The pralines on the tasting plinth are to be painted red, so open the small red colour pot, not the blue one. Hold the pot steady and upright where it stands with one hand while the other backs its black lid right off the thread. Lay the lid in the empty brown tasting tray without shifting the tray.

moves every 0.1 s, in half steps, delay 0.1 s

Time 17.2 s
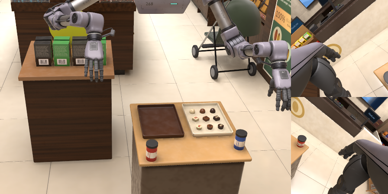C530 R457693629500600500512500401096t515488623i526605624m505606625r484606622l460602603e396661708 L647709610500600500488500599096t515512623i526395624m505394625r484394622l460398603e620688706

hold
B498496498
B494486492
B488472484
B482459477
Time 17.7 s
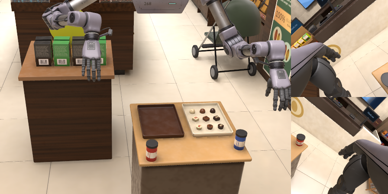C530 R452693631500600500511500401096t515488623i526605624m505606625r484606622l460602603e393661710 L642709609500600500489500599096t515512623i526395624m505394625r484394622l460398603e618688706

B478451472
B476447470
B476447470
B479453474
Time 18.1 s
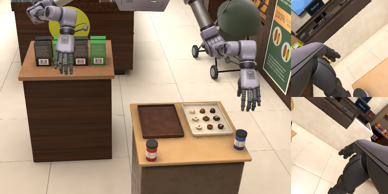C530 R419693645500600500502500400096t515488623i526605624m505606625r484606622l460602603e370661728 L606709607500600500498500600096t515512623i526395624m505394625r484394622l460398603e593688705

B483462478
B488474485
B494488493
hold
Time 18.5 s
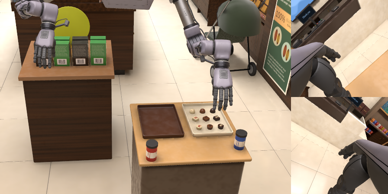C530 R398693657500600500496500400096t515488623i526605624m505606625r484606622l460602603e351661744 L582709607500600500504500600096t515512623i526395624m505394625r484394622l460398603e572688706

hold
hold
hold
hold
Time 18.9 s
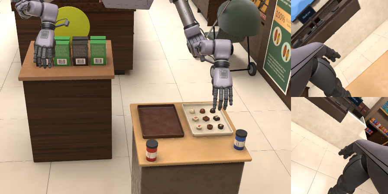C530 R398693657500600500497500400096t515488623i526605624m505606625r484606622l460602603e351661744 L583709607500600500504500600096t515512623i526395624m505394625r484394622l460398603e572688707

hold
hold
Rr500497501
Rr502477499l503488505
Rr505443480l509458503
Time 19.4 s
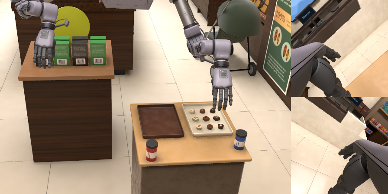C530 R398693657500600500497500400096t515488623i526605624m505606625r484604622l460602603e350661744 L583709607500600500504500600096t515512623i526395624m505394625r484394622l460398603e572688707

Rr504441455l512439479
Rr502463450l509453455
Rl503480457
Rr500499489
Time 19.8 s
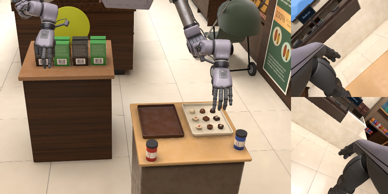C530 R398693657500600500496500400096t515488623i526605624m505606625r489539575l473537574e350661745 L583709607500600500504500600096t515512623i526395624m505394625r484394622l460398603e572688707

Rr500500495l500500493
Rr500501496l500500497
Lr500504501
Lr502523499l503512505
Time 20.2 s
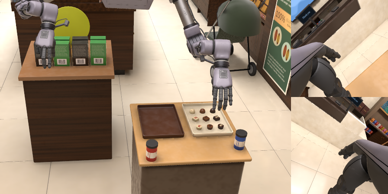C530 R398693657500600500497500400096t515488623i526605624m505606625r489540566l473537560e350661745 L583709607500600500504500600096t515512623i526395624m505394625r484394622l460398603e572688707

Lr505557480l509542503
Lr504559455l512561479
Lr502536450l509547455
Lr500510468l503520457
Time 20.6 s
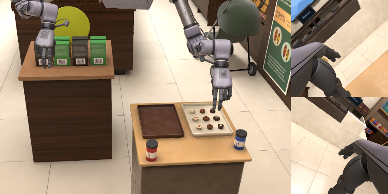C530 R398693657500600500497500400096t515488623i526605624m505606625r489540566l473537560e350661745 L583709607500600500504500600096t515512623i526395624m505394625r489457589l472454595e572688707

Lr500500486
Ll500500493
R500502494500504494500t500502501i500498501m500498500 L499498499500502500500t500498501i500502501m500502500r500500497l500500497
R504504477504516475500t500506501i499495501m500494500 L492496494500506500500t500494501i499505501m500506500
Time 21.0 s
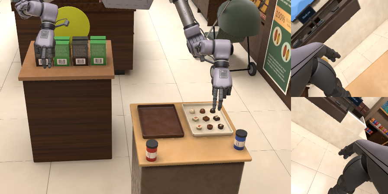C530 R398693657501600500496500400096t515488623i526605624m505606625r489540566l473537560e350661745 L583709607500600500504500600096t515512623i526395624m505394625r489460567l473463561e572688707

R508508459506528451500t500509501i499491501m500491500 L483492491503510500500t500491501i499509501m500509500
R509512442508538432500t500510501i499490500m500490500 L476488486503514500500m500510500
R511518432510546420500t500506500i499491500m500489500 L471486483503518500500t500494500i500504500m500505500
R511520430511550415500t500505500i500497500m500495500 L471484483503520500500t500496500i500504500m500504500
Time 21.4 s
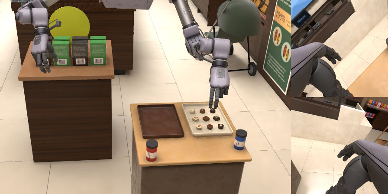C530 R401695647540592501475511404081t515498625i525594626m505596625r489540566l473537560e354666742 L579707605500600501512499599084t515503624i525404626m505404625r489460566l473463560e570687703

R512520428513552414500t500504500i500497500m500496500 L471484483501520501500t500494501i500503500m500503500
R514520433511550415500t500506501i500497500m500498500 L471484486503518503500t500498500i500499500m500501500
R515522434511548415500t500501500i500501500m500499500 L471484486504518502500t499500500i500500499
R514522435513548414500t500501500i500501500m500499500 L471486486503518500500t500501500i500501500m500501500
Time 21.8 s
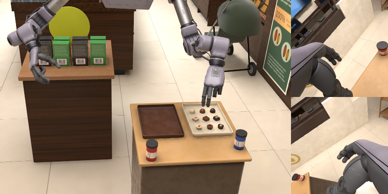C530 R406697631585549482459543419071t515504625i524590626m505590625r489540566l473537560e364678739 L572704602500600504527497596077t515498625i525406626m505407625r489460566l473463560e566684697

R515522434513548411500t500507500i500496500m500496500r500500499l500500499 L469486485501520501500m500501500
R518524434513548411500t500499500i500501500m500499500 L469484485501520501500
R521524434513548411500t500498500i500500499m500501500r500500501l500501500 L472482488501520501500
R522522433513548411500i500501500r500500501l500500501 L471482486501520501500
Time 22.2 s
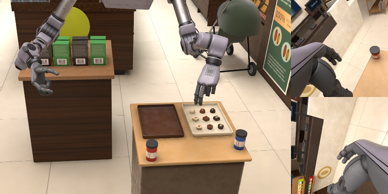C530 R409700615588492453473574438068t515506625i524590626m505588625r489540565l473537559e380690734 L566701599500600505541496591077t515499625i525407626m505407625r489460566l473463560e562681692

R523520434514546413500 L471484486503518500500
R525516433514546416500 L471484486500518500500
R528516433514546416500 L469484488500520500500
R531514433514546416500 L471484489501520501500
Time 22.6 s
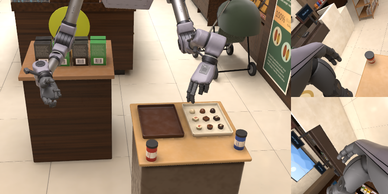C530 R412703599546452425509586450071t515504625i524590626m505590625r489540566l473537560e401699728 L559697596500600506554495584077t515499625i525407626m505407625r489460566l473463560e558677686

R532510432517548419500 L471484489501518501500
R535506432521548420500 L469484488501518501500
R536502436522546427500 L471484489501518501500
R537498446522540438500 L475486491500518500500
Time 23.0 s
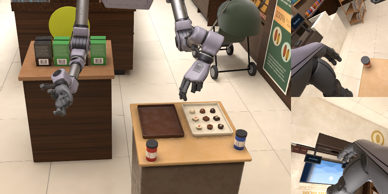C530 R416706584485453413543576452071t515504625i524590626m505590625r489540566l473537560e423699717 L552693594500600507565495575077t515499625i525407626m505407625r489460566l473463560e554672681

R534496454522536444500 L476486492499516501500
R534494454526536440500 L475486493500516503500
R544492453532536435500 L472484491501518501500
R557492458535534426500 L471482489500518500500
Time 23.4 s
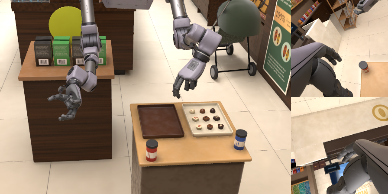C530 R423706574446485417561561449071t515504625i524590626m505590625r489540566l473537560e439692706 L547690592500600507575495566077t515499625i525407626m505407625r489460566l473463560e551668677

R559488467537534422500 L469484490500518500500
R562486478535530421500 L471484492499518501500
R570480487535530418500 L468482492499520501500
R574482497537528419500 L471484492499518501500
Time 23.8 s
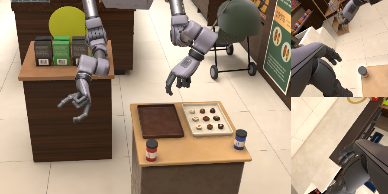C530 R436706568436542436577532444071t515504625i524590626m505590625r489540566l473537560e448678691 L540686590501600506583496555077t515499625i525407626m505407625r489460566l473463560e547663673

R576480503535526418500 L469484493499518501500
R579478508537526416500 L469482493499520501500
R579478511538526418500 L470482495499518501500
R582478514541526415500 L470482495499518501500
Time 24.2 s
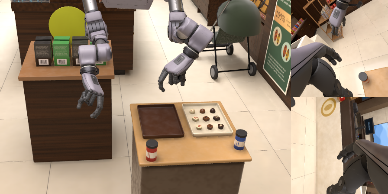C530 R454703570467587464574500433071t515504625i524590626m505590625r489540566l473537560e450666682 L533683589501600505591497542077t515499625i525407626m505407625r489460566l473463560e544657670

R579478517542526417500 L469482496499518501500
R576480520544526418500 L470482495499518501500
R579480520545526419500 L470484495499518501500
R580480521548524420500 L469482496497518500500
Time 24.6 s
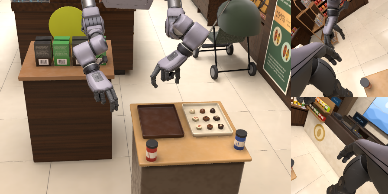C530 R475699575523597496553484417071t515504625i524590626m505590625r489540566l473537560e447658677 L527679587500600503596499529077t515499625i525407626m505407625r489460566l473463560e540651667

R578482522548524420500 L469482496497518500500
R571486521546522427500 L473484498497518500500
R564490519543518435500 L477486499497516503500
R549490514533514447500 L482488498499510501500
